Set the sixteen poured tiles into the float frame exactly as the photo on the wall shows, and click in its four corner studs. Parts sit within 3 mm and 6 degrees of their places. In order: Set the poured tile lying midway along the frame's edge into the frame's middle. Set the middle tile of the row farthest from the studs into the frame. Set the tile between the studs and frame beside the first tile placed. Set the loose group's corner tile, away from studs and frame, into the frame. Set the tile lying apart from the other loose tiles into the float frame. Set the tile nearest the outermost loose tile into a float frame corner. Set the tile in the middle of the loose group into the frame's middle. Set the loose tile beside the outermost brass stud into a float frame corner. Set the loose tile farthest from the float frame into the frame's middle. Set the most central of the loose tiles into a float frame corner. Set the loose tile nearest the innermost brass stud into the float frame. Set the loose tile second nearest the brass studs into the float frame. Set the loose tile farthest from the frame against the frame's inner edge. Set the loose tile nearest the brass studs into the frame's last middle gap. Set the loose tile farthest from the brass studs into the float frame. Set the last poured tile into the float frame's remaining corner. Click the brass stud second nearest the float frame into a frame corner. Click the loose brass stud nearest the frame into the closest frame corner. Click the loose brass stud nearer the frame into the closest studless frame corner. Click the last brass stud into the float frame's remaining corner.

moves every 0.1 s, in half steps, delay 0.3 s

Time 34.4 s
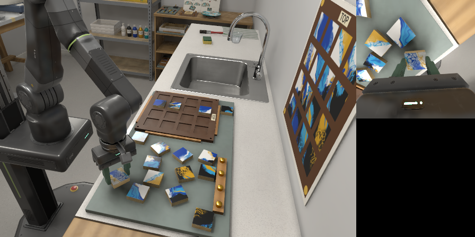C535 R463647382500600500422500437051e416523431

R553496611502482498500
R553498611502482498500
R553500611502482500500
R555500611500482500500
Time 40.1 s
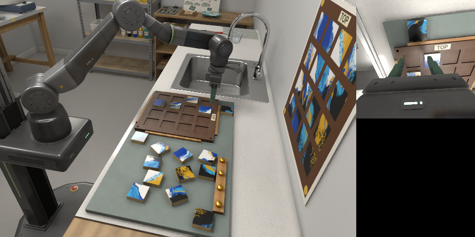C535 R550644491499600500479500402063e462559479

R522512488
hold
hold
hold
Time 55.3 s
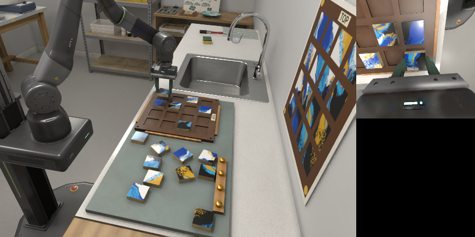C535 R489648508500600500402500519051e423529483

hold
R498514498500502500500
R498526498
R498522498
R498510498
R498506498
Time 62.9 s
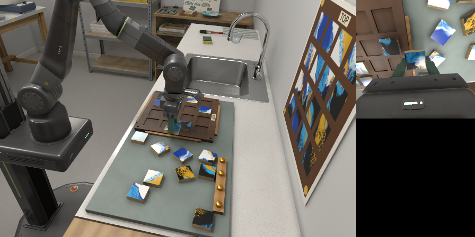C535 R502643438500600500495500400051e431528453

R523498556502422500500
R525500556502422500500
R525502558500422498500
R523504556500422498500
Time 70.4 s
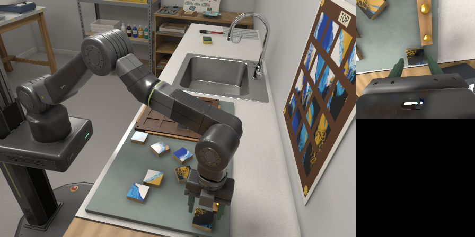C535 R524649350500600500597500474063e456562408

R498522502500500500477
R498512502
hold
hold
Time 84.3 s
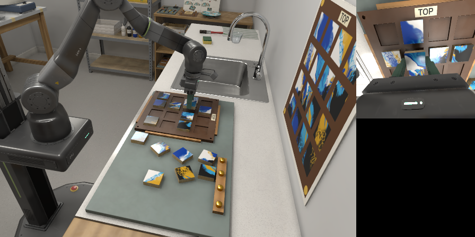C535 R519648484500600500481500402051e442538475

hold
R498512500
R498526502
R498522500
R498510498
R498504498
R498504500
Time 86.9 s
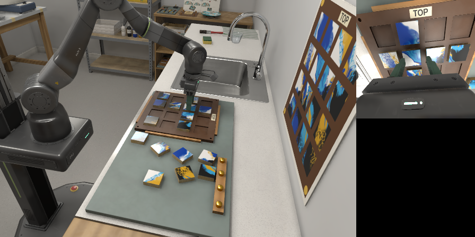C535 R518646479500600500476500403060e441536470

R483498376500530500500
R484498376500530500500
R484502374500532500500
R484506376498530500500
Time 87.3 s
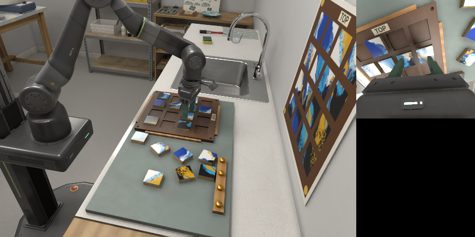C535 R515644449500600500452500412063e439533458

R485512390498526500500
R487514406498524500500
R489516434498518500500
R492514462500510500500
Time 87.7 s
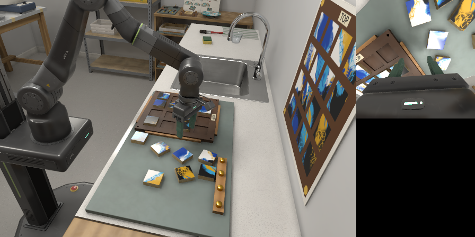C535 R512645424500600500435500424063e440534446

R496508484
hold
hold
hold
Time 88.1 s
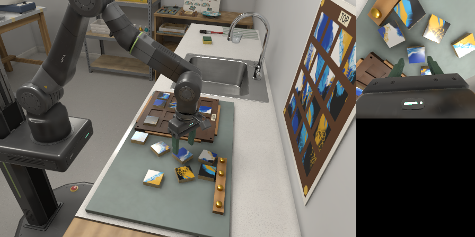C535 R510648412500600501427500432063e441535440

hold
hold
R500498504
hold
hold
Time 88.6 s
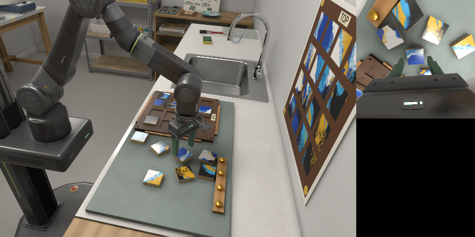C535 R511648411500600500427500432063e441535441

hold
R498518502
R498534502
R498534502
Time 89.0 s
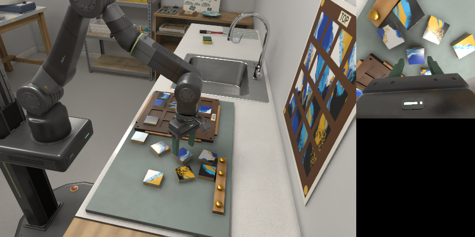C535 R511648412500600500427500432063e441535441

R498524500498500500477
R498510500
R498502502500500498500
hold
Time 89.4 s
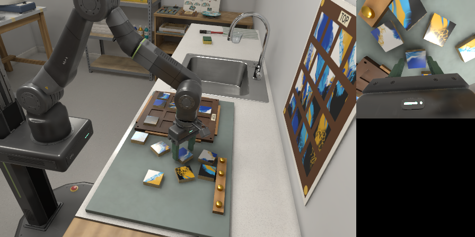C535 R511655412499600500427499432063e445538440

R498498500
hold
R498496500
R498486500
R500474504500498500500
R504462516500490500500
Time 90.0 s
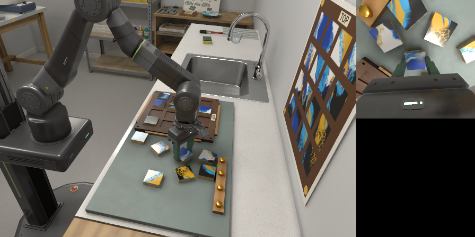C535 R511656412500600500427500432051e445538440

R510456532500476500500
R519460562500454500500
R527468588500436500500
R533480602500426500500
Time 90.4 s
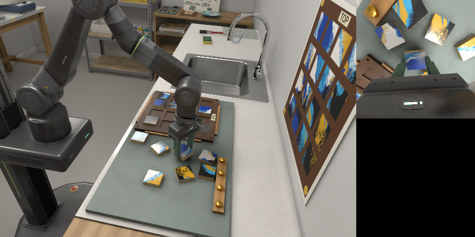C535 R512649414500600500431500428051e442535443

R533490606500424500500
R533496606502422500500
R533498606502422500500
R533498606502422500500
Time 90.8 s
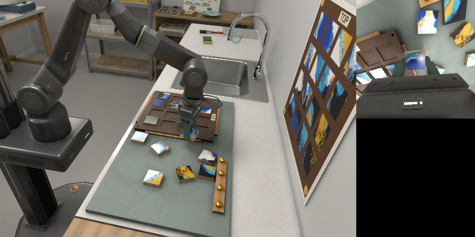C535 R518644434500600499474499403051e442535453

R533498606500422500500
R535498604500422500500
R533500604502422500500
R533502604502422498500
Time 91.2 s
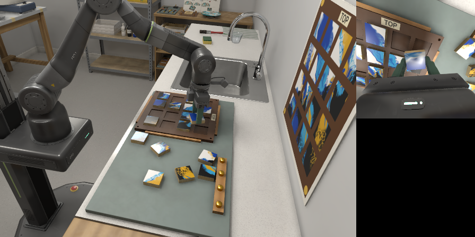C535 R526643458499600500534500406051e446539464

R533504602502424498500
R529510594502432500500
R525516580500440500500
R515516554500458500500
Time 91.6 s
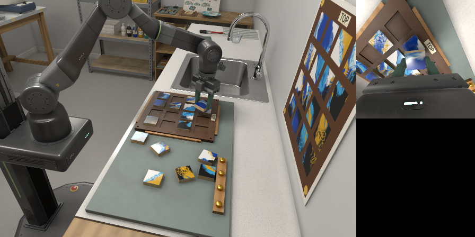C535 R534644482500600500581500442051e451546475

R510512532502476498500
R504504512502488498500
R498500502
hold
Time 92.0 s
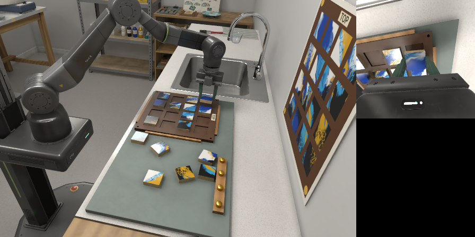C535 R539647497499600499597500477051e455552482

R498498498
hold
hold
hold
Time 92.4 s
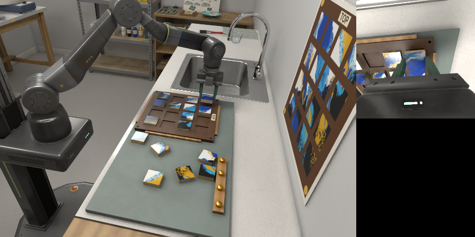C535 R539648499500600500598500481051e455553483

hold
hold
hold
R498498496
hold
R496498496
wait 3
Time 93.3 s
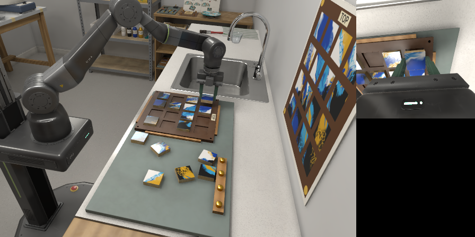C535 R539648498500600500598500480051e455552482

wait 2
R498512498
R498524496
R498522496
R498510498
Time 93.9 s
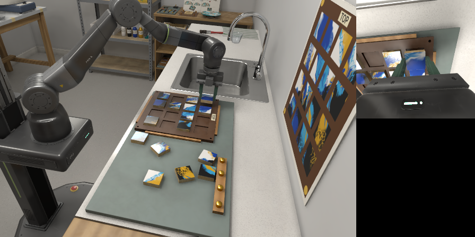C535 R539649498500600500598500480051e455553483

R498504500
R498502500
R498504498
R498504498
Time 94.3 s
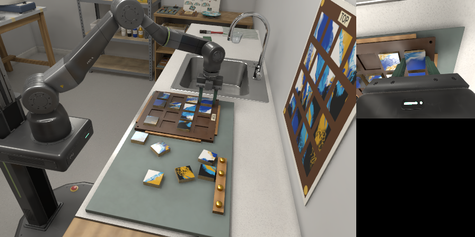C535 R539653498500600500598500480051e457554483

hold
hold
R498500498500500500510
R498500498500500500506
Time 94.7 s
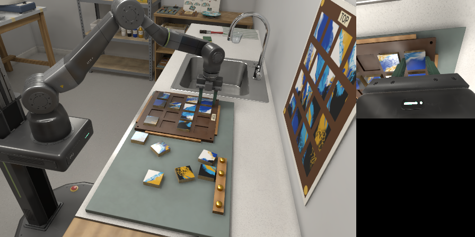C535 R539654498500600500598500480051e457554483

hold
hold
R496490498
R496476498
R496466490500506500500
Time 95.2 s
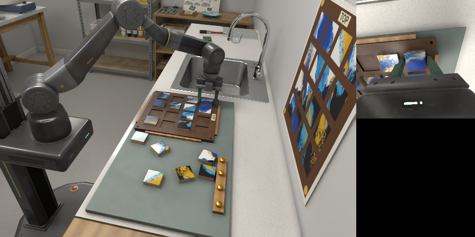C535 R539654498500600500598500480057e457555483

R496462474500516500500
R495466444500532500500
R491472408500554500500
R489482384500570500500
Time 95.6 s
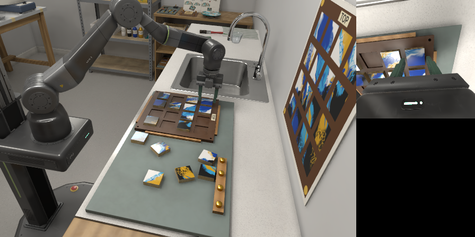C535 R539648495500600500597500475057e455552481

R487488376500574500500
R488494374500576500500
R488496374500576500500
R488500374500576500500
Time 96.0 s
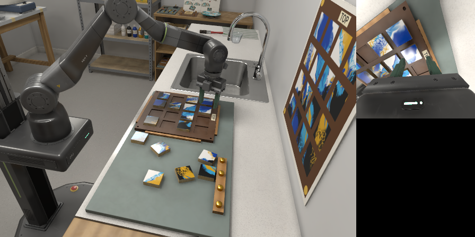C535 R537644472500600500574500432057e453546469

R488498374498576500500
R488500374498576500500
R490502374500576500500
R489508380500572500500
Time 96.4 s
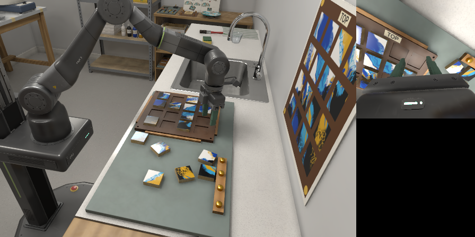C535 R535644444500600500523500403057e453544456

R489514394498564500500
R491516420498548500500
R495516448500532500500
R496512472500518500500
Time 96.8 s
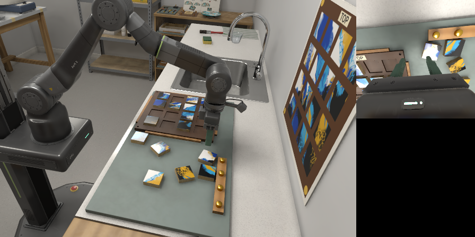C535 R533646417500600500469500405057e454545443

hold
hold
hold
hold
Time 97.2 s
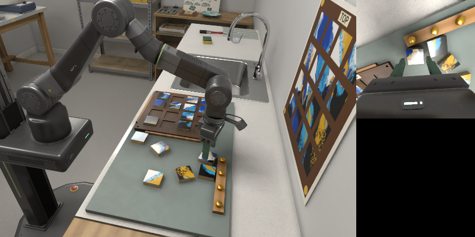C535 R532648410500600501454500411057e455547439

hold
R500498504
hold
hold
hold
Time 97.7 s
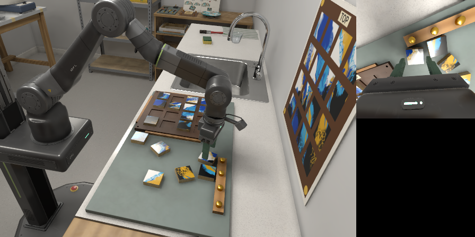C535 R532648410500600500455500411057e455547439

R498518500
R498534502
R500534502
R500522502500500500483
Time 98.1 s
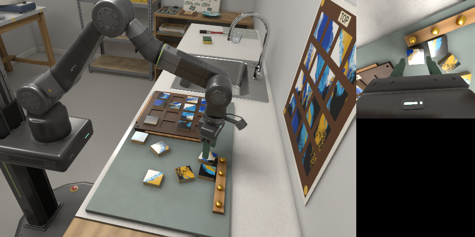C535 R533650410500600500455500411057e456548439

R496512502
hold
R498498500
hold
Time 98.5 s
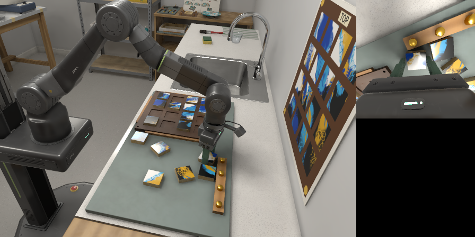C535 R533656411500600500455500411051e458550439

R498488500
R498474502
R494460516500506500500
R488454536500514500500
R479458570498526500500
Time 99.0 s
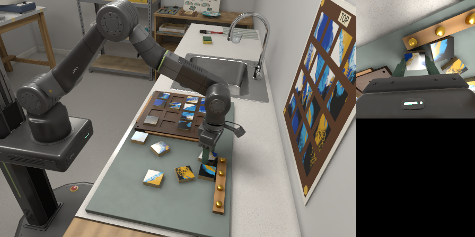C535 R533654411500600500455500411051e457549439

R471468598500538500500
R467480614500544500500
R467488616500546500500
R465494616500546500500
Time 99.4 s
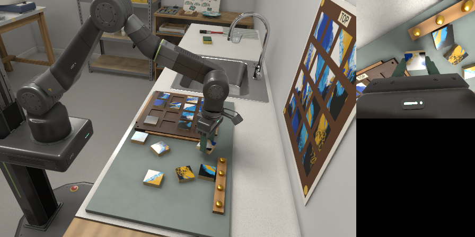C535 R530645422500600500442500419051e450542447

R465498616500546500500
R465498616502546500500
R465498616502546500500
R465498616500546500500
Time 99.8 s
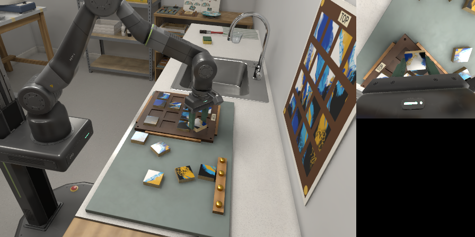C535 R522643448500600499417500444051e443536459

R465500616500548500500
R467502616502548500500
R467504612502546500500
R469510602500540500500
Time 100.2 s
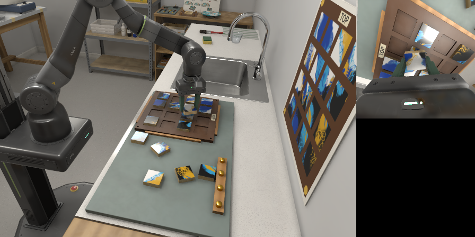C535 R515644474500600499403500476051e437533471

R473514588500534500500
R479514560502526500500
R488512534502516500500
R494508514
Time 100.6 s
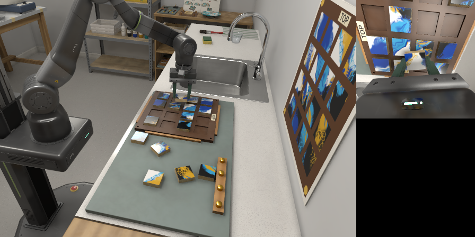C535 R508645498500600499400500509051e434534481

R496502504500502500500
hold
hold
hold
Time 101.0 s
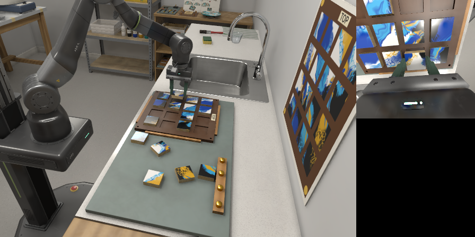C535 R506648505499600500402499519051e434535483

hold
R498498496
R498498494
hold
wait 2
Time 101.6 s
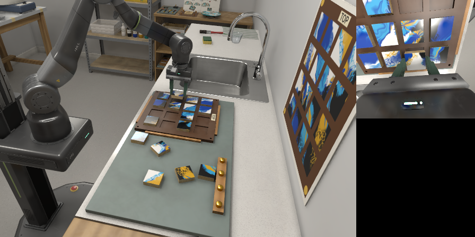C535 R506648505499600500402499519051e434535483

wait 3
R498512498
R498524498
R498520498
R498510498
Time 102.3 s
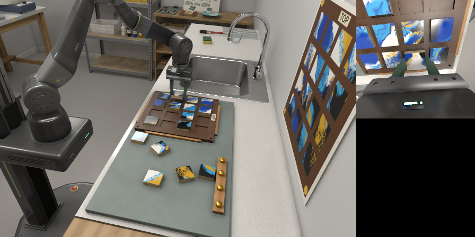C535 R506648505499600500402500519051e435535483

R498504498500500498500
R498504498
R496506498
R496508498
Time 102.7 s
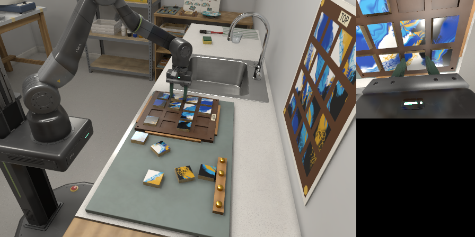C535 R506652505500600500402500519051e436536484

hold
R498508498
hold
hold
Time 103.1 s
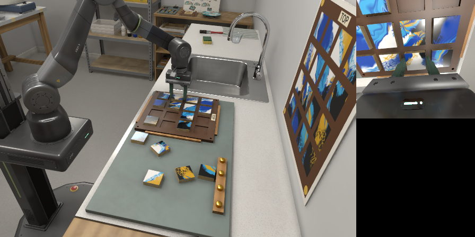C535 R506652504501600500402501519051e436536484

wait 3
R496502498
R496496498
hold
hold
R498500498
R498504498
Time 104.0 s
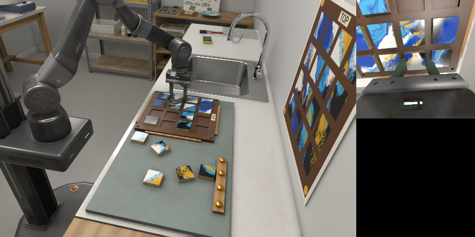C535 R506652504500600500402500519051e436536484

R498506498
R498506498
hold
hold
R498500498500500500510
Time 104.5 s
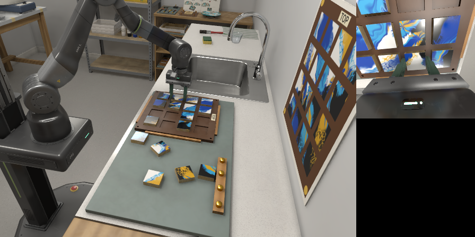C535 R506654504500600500402500519051e436537484

R498500498500500500506
hold
hold
R496490498
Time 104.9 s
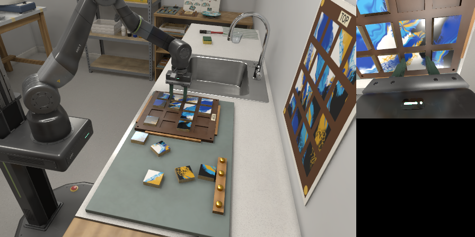C535 R506654504500600500402500519061e436537484

R496478498
R498468490
R500462474500498500500
R501464444500494500506
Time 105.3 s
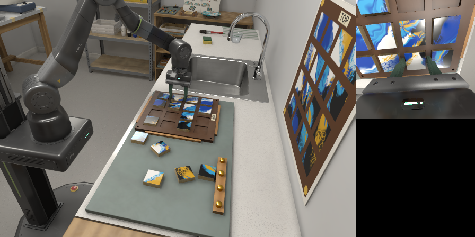C535 R506652504500600500402500519057e435536484

R501472410500488500500
R503482386500486500500
R505490376500486500500
R505494376500486500500
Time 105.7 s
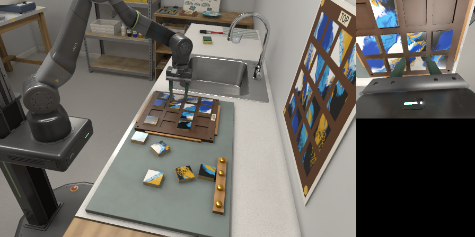C535 R506645492500600500401500514063e432532477

R503498376500484500500
R504498376500484500500
R504498376498486500500
R504498376498486500500
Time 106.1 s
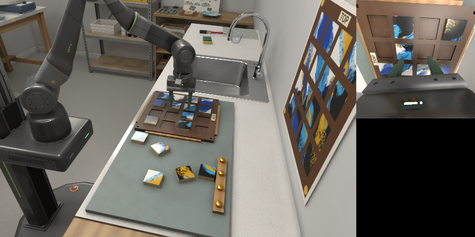C535 R508644465500600501400500503063e433530465

R504500376500486500500
R506500376500486500500
R506498376498484500500
R504500376498484500500
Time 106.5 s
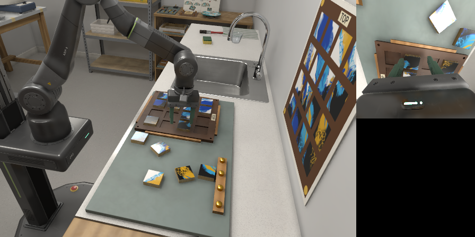C535 R509644437500600501400500492063e436531453

R504504376500486500500
R505510384500486500500
R503514396498488500500
R501516420498490498500
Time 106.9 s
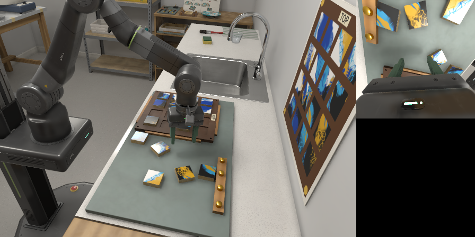C535 R511644410500600501402500480063e440534440

R501516450498494498500
R500510476498496500500
R500504492
hold
